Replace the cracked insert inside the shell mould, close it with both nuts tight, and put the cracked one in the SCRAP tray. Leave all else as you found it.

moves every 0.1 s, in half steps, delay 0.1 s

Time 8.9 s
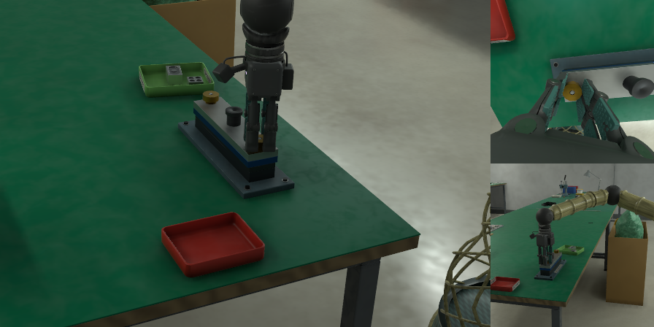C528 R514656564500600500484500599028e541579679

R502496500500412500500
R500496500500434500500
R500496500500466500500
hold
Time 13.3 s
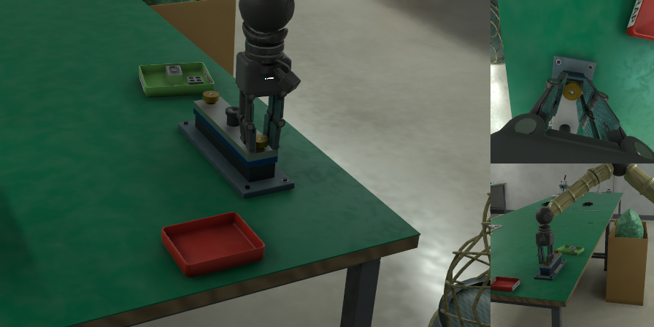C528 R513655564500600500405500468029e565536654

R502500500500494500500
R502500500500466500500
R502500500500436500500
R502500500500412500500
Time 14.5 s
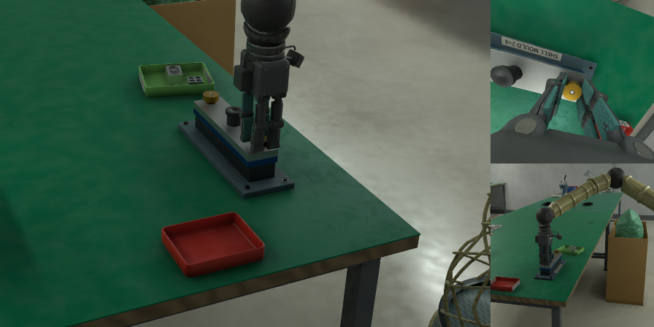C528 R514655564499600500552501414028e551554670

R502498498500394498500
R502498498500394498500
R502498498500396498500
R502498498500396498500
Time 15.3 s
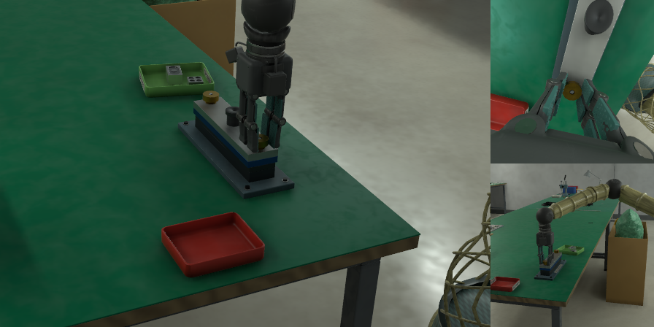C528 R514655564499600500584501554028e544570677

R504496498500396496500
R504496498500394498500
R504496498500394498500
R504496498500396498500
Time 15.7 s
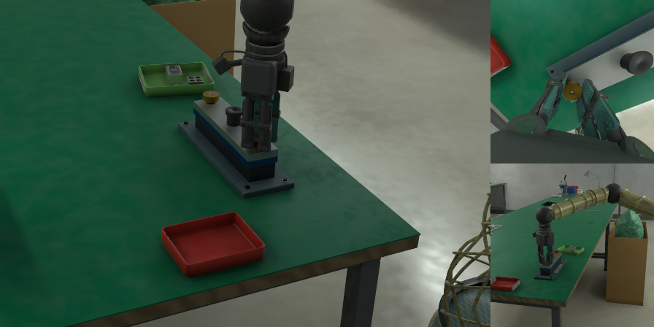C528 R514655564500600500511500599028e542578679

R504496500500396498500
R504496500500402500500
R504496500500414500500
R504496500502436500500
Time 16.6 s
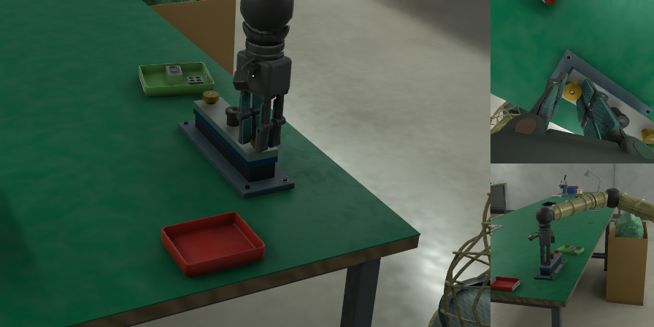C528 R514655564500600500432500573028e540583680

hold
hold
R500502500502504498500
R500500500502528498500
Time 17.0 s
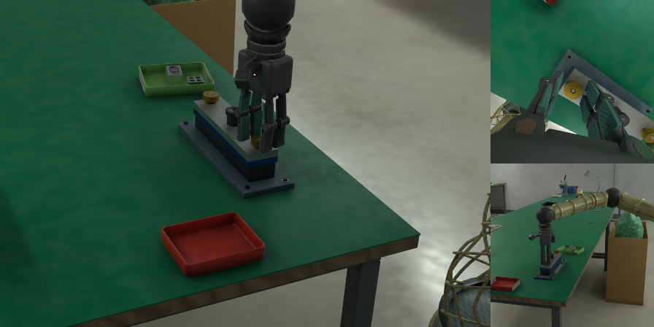C528 R514655564500600500432500573043e540583681

R500500498500558500500
R500500500500582502500
R500500500500598500500
R500498500500604500500
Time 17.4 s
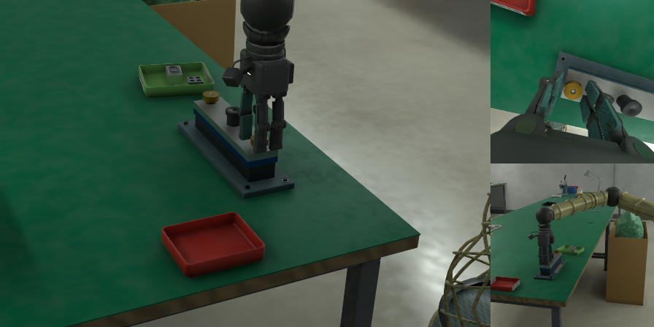C528 R514655564500600500474500596043e541580679

R502500500500604500500
R502498500500604500500
R500500500500606500500
R500500498500606500500
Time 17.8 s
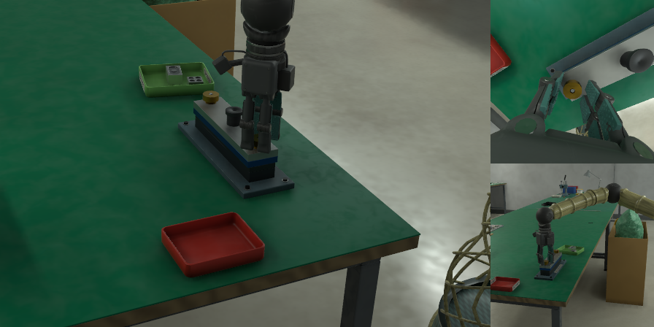C528 R514655564500600500550500587043e543574678

R500500498500604500500
R500498500500604500500
R500498500500604500500
R500500502500604500500
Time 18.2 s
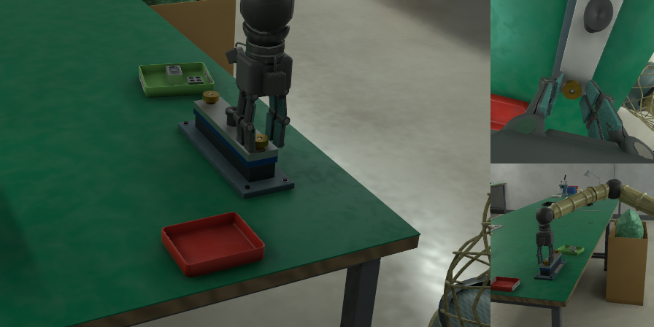C528 R514655564500600500594500534042e544569677

R500500500500604500500
R500498500500606500500
R502500500500604500500
R502500500502606500500
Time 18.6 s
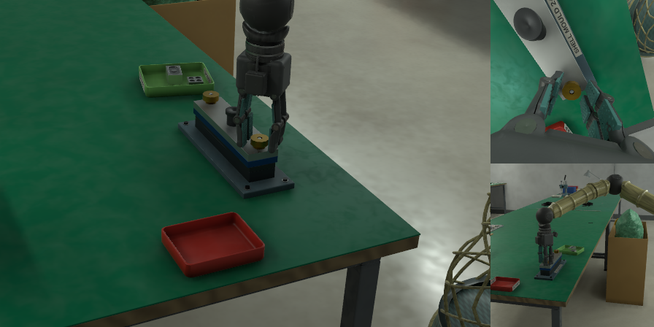C528 R514655564500600499586500449043e548561673

R500500500502608500500
R500498498500610500500
R500498500500608502500e526454474
R500500500500608502500
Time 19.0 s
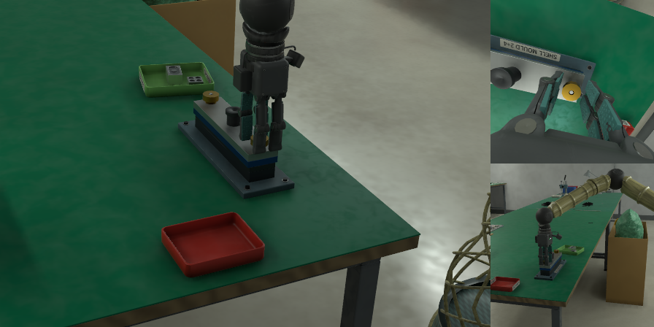C528 R514655564500600500531500405043e551554670

R502500498500610500500
R500500500500610500500
R500500502500610500500
R502498500500604500500e535456459
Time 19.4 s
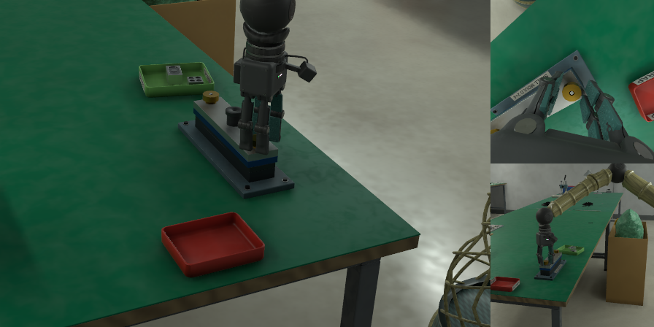C528 R514655564500600500442500419043e559543661

R500498498500590500500
R500500500502570500500
R500500502502536500500
R500500500500510500500
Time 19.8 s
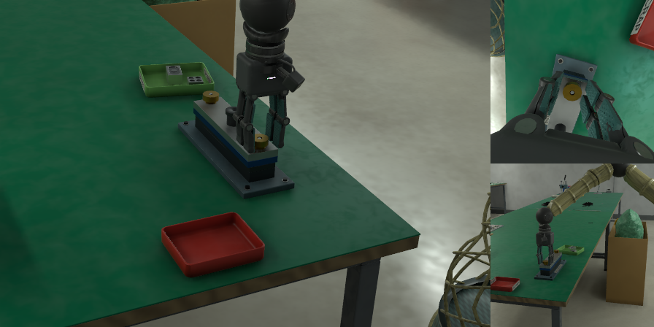C528 R514655564500600500407500463043e564537655

hold
R500500500500500500460
R500498500500500500460
R500498500500498500460
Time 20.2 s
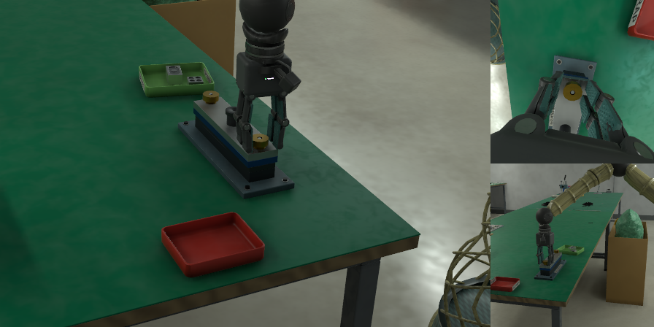C528 R514655564500600500405500468042e564537655

R502500500500498500490
R502500500500490500490
R502498500500464500490
R502498500500434500500
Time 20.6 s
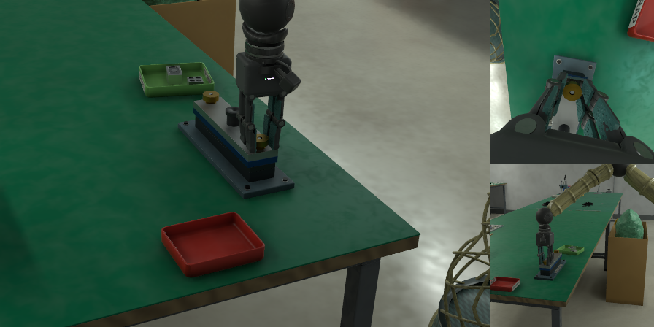C528 R513655564500600500408500462028e563538656

R502498500500410500500
R502498500500396500500
R502498500500390498500
R502498500500388498500
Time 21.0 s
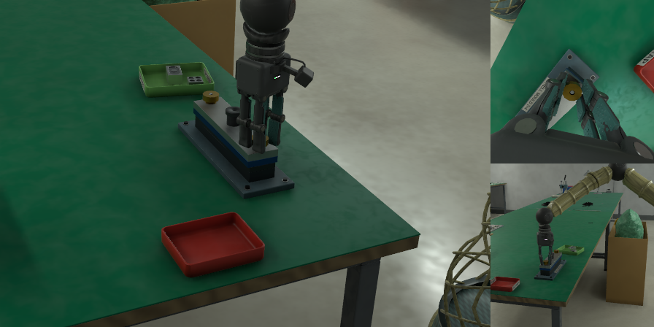C528 R514655564499600500444500417028e558544662

R502498500500390498500
R502498500500390498500
R502496500500390498500e478540524
R502496500500392498500
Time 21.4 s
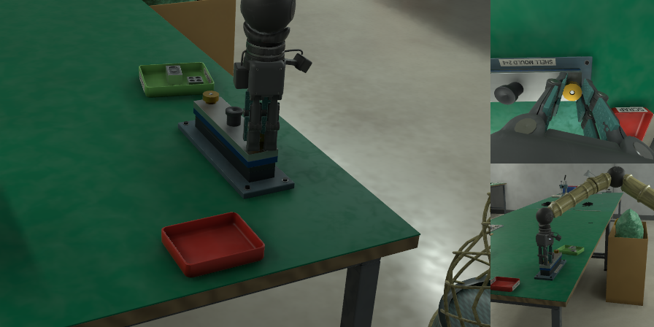C528 R514655564499600500535500406028e550556671

R502496500500392498500
R502496500500394498500
R502496498500396498500
R502496498500394498500
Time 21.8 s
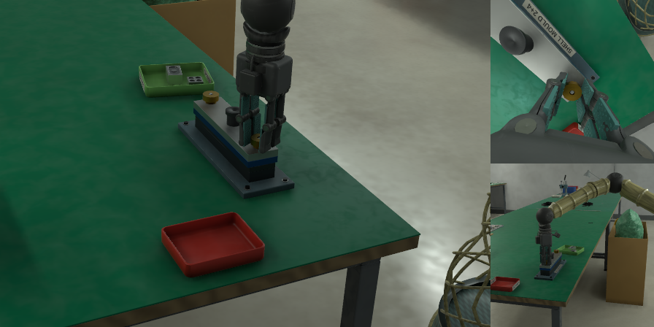C528 R514655564499600500592501460028e546564675

R502496498500394498500
R502496498500396498500
R502496498500396498500
R502496498500394498500
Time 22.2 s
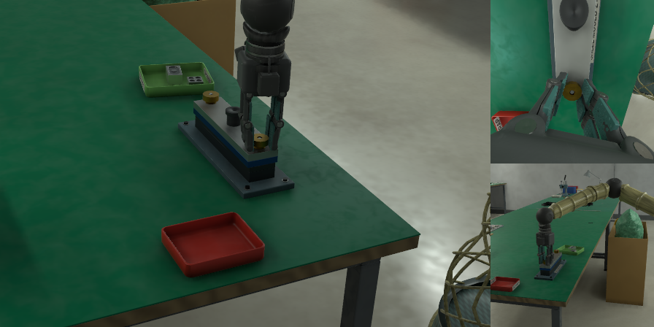C528 R514655564499600500596501528028e544570677

R504496500500394498500
R504496500502394498500
R504496498502396500500
R504496498500396500500
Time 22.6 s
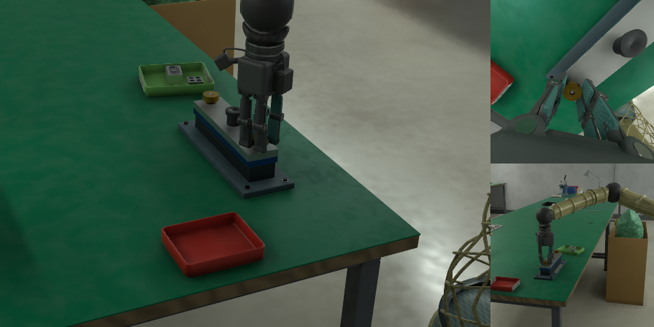C528 R514655564500600500538500592028e542577679

R504496498502394500500
R504496500502394500500
R504496500500402500500
R504496500502416500500
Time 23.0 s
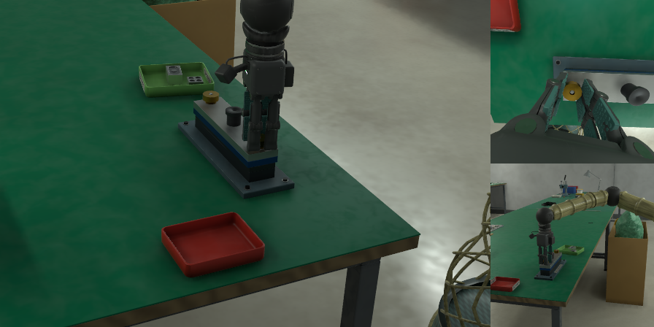C528 R514655564500600500470500595028e541581680

R504496500502442500500
R504496500500472500500
hold
hold
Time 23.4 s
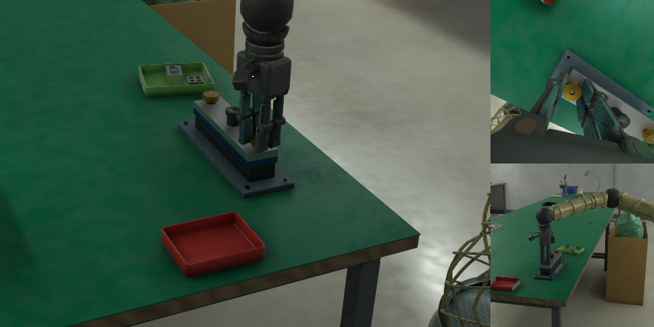C528 R514655564500600500432500573028e540584681

R504496500502502500514
hold
R504496500500500500500
R502498500
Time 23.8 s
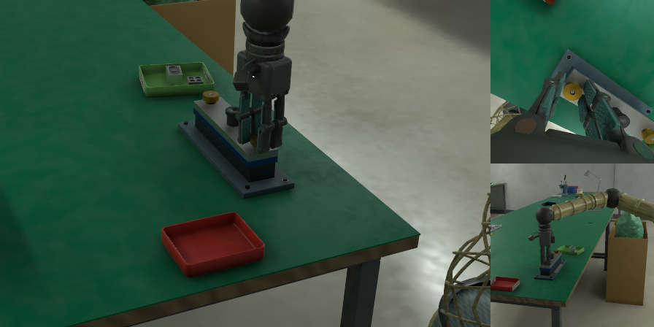C528 R514655564500600500432500573042e540584680

R500502500500506500500
R500500498500532500500
R500498498500560500500
R500500500500584500500
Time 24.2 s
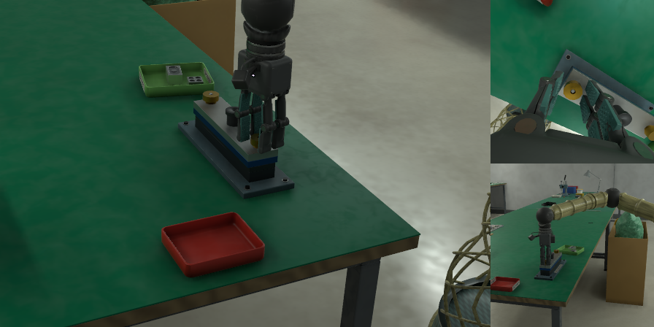C528 R514655564500600500439500580042e540583680

R500500500500598500500
R500498500500604500500
R502498500500604500500
R500500500500604500500
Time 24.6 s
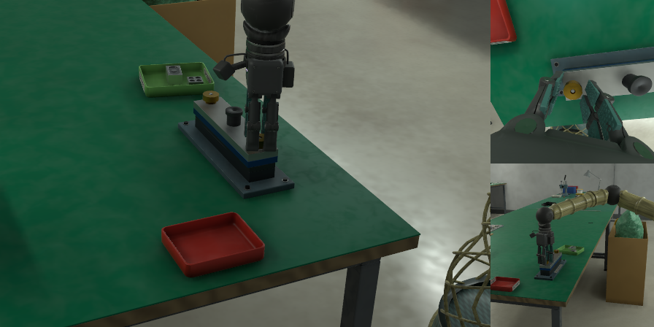C528 R514655564500600500505500600042e541578679

R500500500500606500500
R502498500500604500500
R502498500500604500500
R500500500500604500500
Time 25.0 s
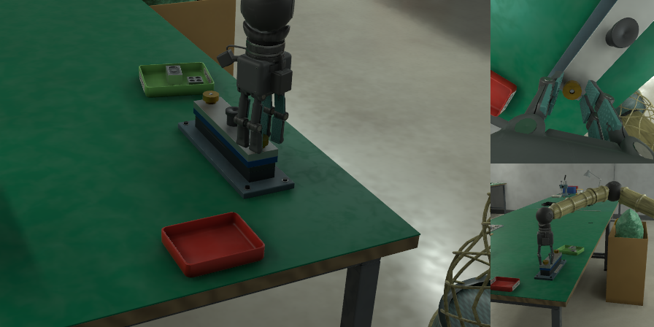C528 R514655564500600500575500567042e543573678

R498500500500606500500
R500498500500606500500
R502498500500604500500
R502498500500604500500
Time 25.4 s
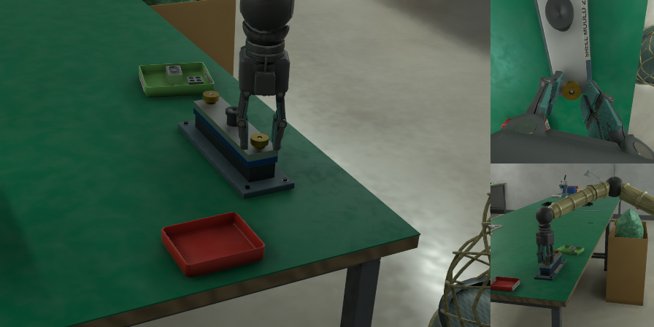C528 R514655564500600500600500493042e546566676

R500500500500604500500
R500498500500604500500
R500498498500608500500
R500500500500610500500
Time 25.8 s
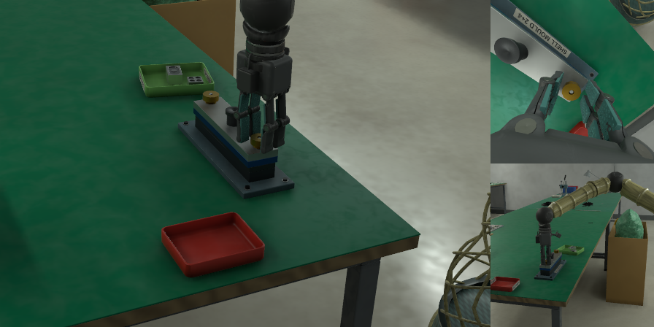C528 R514655564500600500566500425042e549559673

R500500500502610500500
R500500500502610500500
R500498500500610502500
R500498500500610502500e533452465
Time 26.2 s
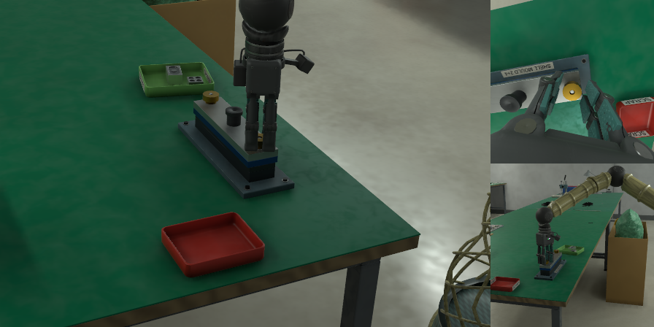C528 R514655564500600500488500401042e553550667

R502498500500610500500
R502498498500604500500
R500500500502590500500
R500500502502568500500
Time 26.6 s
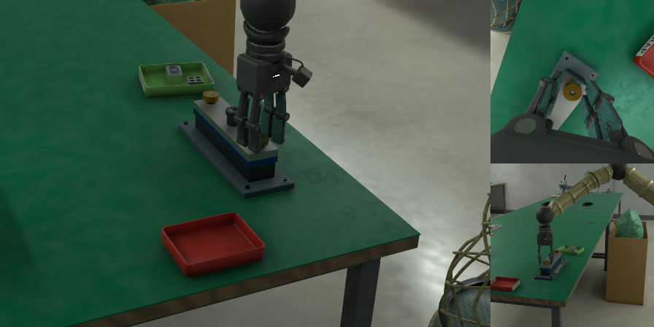C528 R514654564500600500420500440042e560541660

R500500500500534500500
hold
hold
R500500500500498500460
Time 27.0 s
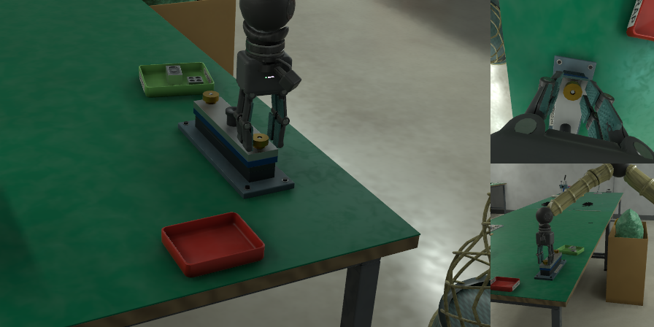C528 R514655565500600500405500468042e563538656

R500498500500500500460
R500498500500500500460
hold
R502500500500488500500
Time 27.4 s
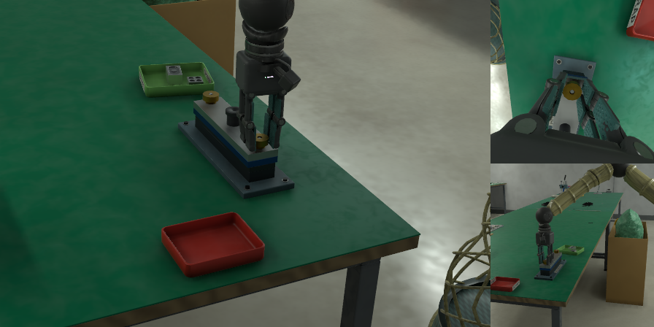C528 R514654564500600500405500468029e563538656

R502500500500460500500
R502498500500430500500
R502498500500408500500
R502498500500394500500
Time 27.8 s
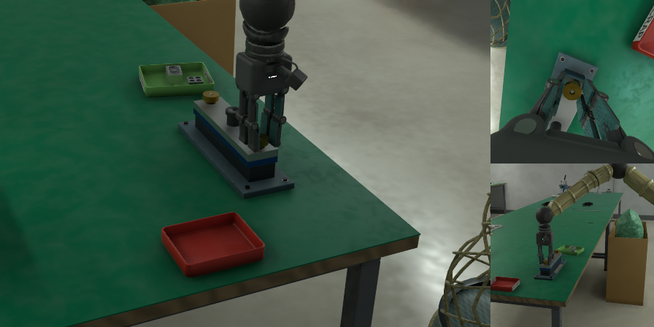C528 R514655564500600500424500435029e559543661

R502498500500390498500e469540535
R502498500500388498500
R502498500500390498500
R502498500500388498500
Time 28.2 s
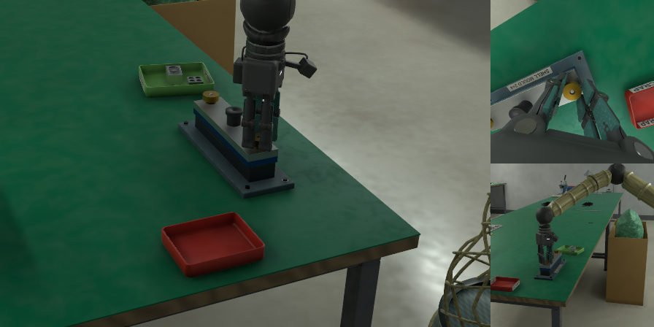C528 R514655564499600500495500400029e553552668

R502498500500390498500
R502498500500392498500
R502498498500392498500
R502498498500392498500
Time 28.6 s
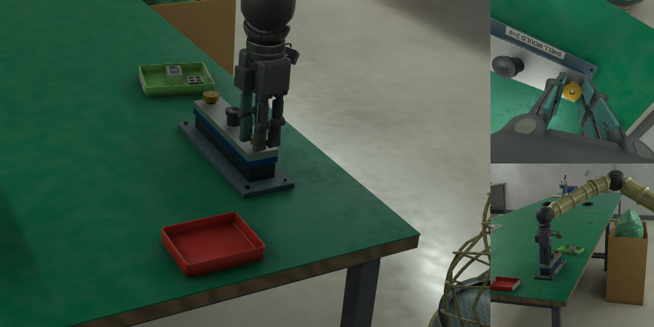C528 R514655564499600500562501422029e549558672

R502498498500394498500
R502496500500396498500
R502496498500396498500
R502496498500394498500
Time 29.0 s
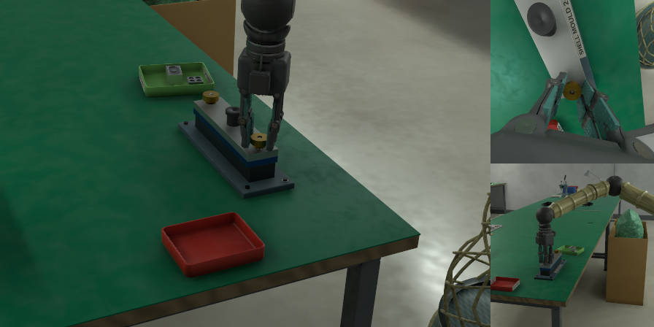C528 R514655564499600500600501500029e545568676

R504496498500394498500
R504496500500396498500
R504496500500396496500
R504496500502396498500
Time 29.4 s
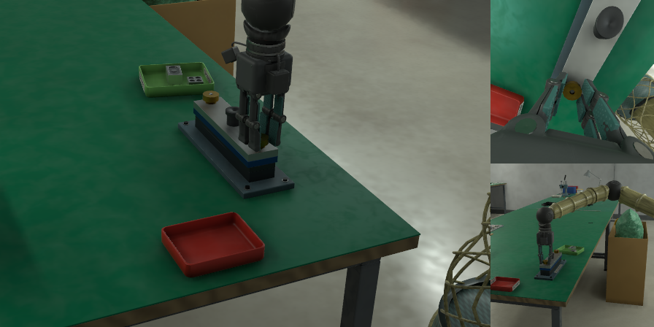C528 R514655564499600500576501564029e543573678

R504496498502394498500
R504496498502394498500
R504496500502396498500
R504496500500396500500
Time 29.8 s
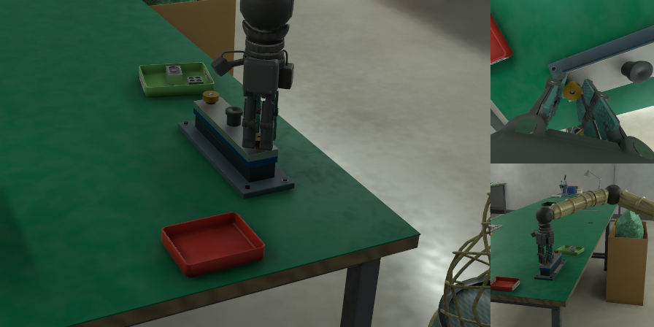C528 R514655564500600500508500600029e541579680

R504496500500404500500
R504496500502416500500
R504496500502444500500
R504496500500476500500
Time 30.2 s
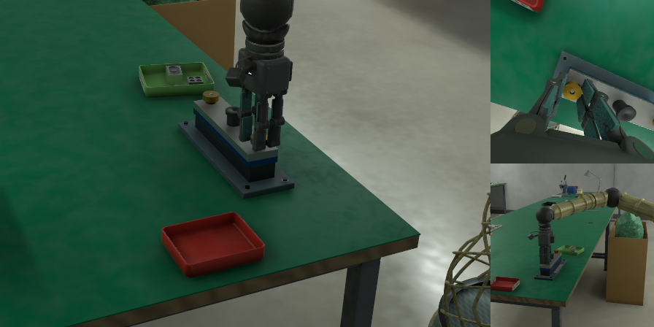C528 R514655564500600500440500580029e540583680

R504496500500494500500
hold
R504496500500500500513
hold
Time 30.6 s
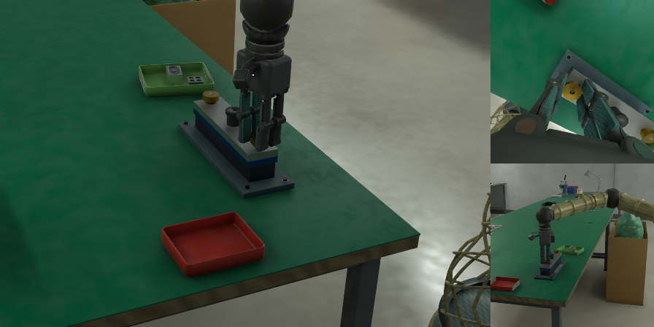C528 R514655564500600500432500573029e540584681

hold
hold
hold
R500500500500520500500
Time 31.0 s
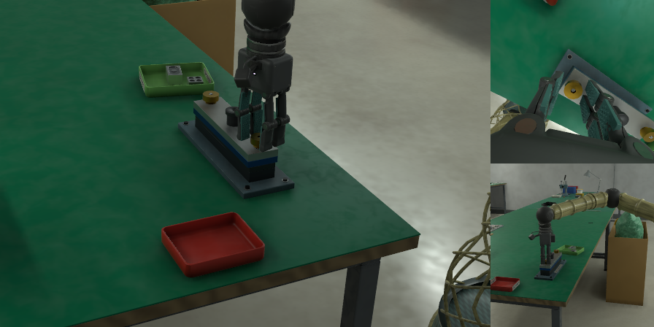C528 R514654564500600500432500573042e540584681

R500500500500550500500
R500500500500576500500
R502500500502594500500
R500498500500602500500
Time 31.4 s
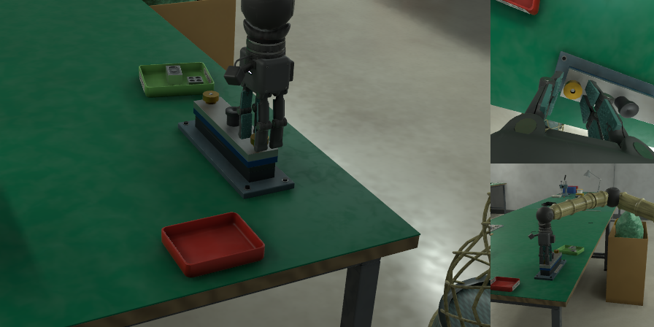C528 R514654564500600500460500591042e540582680

R500498498500604500500
R500500500500604500500
R500500500500604500500
R502500500500606500500
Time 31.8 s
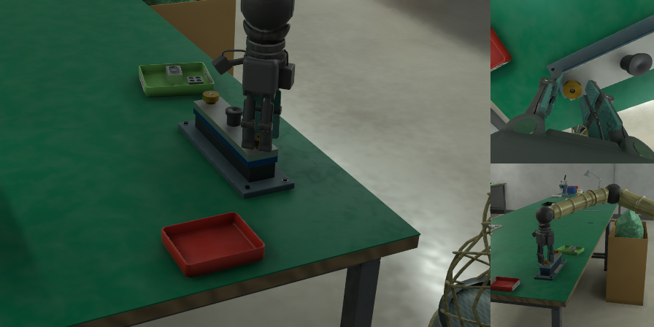C528 R514654564500600500535500594042e542576679

R500500500500606500500
R500498498500606500500
R500498500500604500500
R500498500500604500500
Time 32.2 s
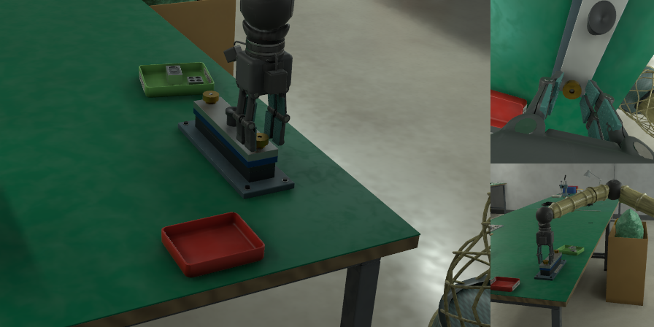C528 R514654564500600500592500540042e544571677

R500500502500604500500
R500500500500604500500
R502500500500604500500
R502500498500604500500
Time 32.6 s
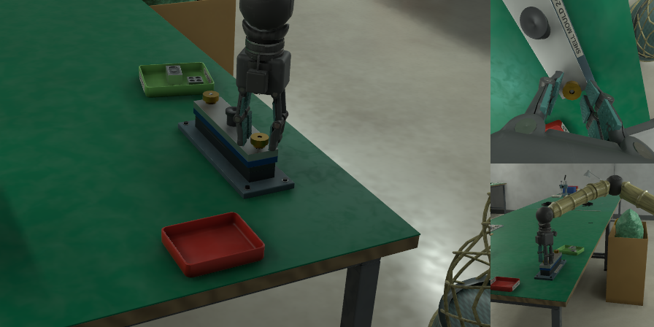C528 R514654564500600500593500463042e546564675

R500500500500606500500
R500498500502610502500
R500498500502610500500
R500498498500610500500
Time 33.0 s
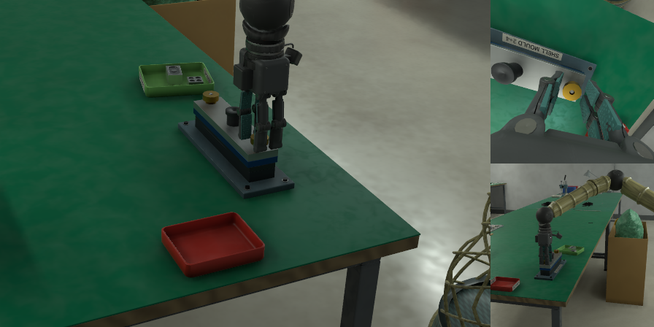C528 R514654564500600500527500404042e551554670

R500502500500610500500
R502500500500610500500
R502498500500610502500
R502500500502606502500
